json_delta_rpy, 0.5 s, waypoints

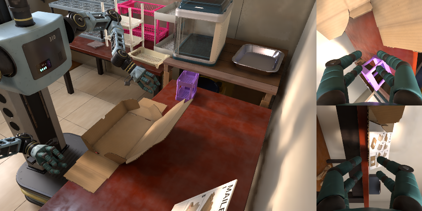R 254 -232 613, 98 -18 0, 0 0 100, 30, tips 19 -23 131, 19 23 130, -19 23 131, -19 -23 131. L 466 263 725, 83 -1 -56, -50 44 -74, 30, tips 19 23 132, 19 -23 131, -19 -23 131, -19 23 131. Base. Camera 796 -640 1352, -25 75 -61, 94 34 2

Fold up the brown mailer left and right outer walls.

{"right": {"position": {"x": 0.1, "y": 0.0, "z": -0.1}, "index": {"index_x": 0.0, "index_y": 0.1, "index_z": 0.0}, "middle": {"middle_x": 0.0, "middle_y": 0.2, "middle_z": 0.0}, "ring": {"ring_x": 0.0, "ring_y": -0.5, "ring_z": 0.1}}, "left": {"position": {"x": -104.5, "y": 26.2, "z": -35.2}, "rotation": {"roll": -25.4, "pitch": -26.1, "yaw": 6.4}, "thumb": {"thumb_x": 0.0, "thumb_y": 0.1, "thumb_z": 0.0}, "index": {"index_x": 0.0, "index_y": -0.2, "index_z": 0.1}, "middle": {"middle_x": 0.0, "middle_y": -0.2, "middle_z": 0.1}, "ring": {"ring_x": 0.0, "ring_y": 0.6, "ring_z": 0.1}}, "base": {"forward": -0.1, "left": 0.1, "turn_left": 0.0}}
